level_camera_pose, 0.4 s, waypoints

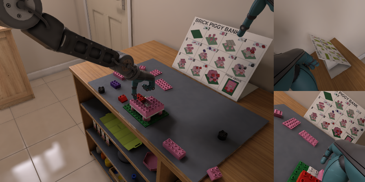R 22 533 741, 4 100 4, 81 -6 59, 44, tips 15 3 125, 15 81 116, 6 44 74, -10 40 66. L 313 208 515, 0 100 0, -60 0 80, 96, tips 15 12 123, 21 -106 124, 4 -106 125, -13 -107 122. Base. Camera 614, -1 58 82, 100 1 0
R505633435504600504581494559044t500500500i500500500m500500500r500500500 L578552379500600500440500580096t500500500i500500500m500500500r500500500 B500500500

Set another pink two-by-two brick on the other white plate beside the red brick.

R506629442505600505577493563036t500507498i501494491r500500499
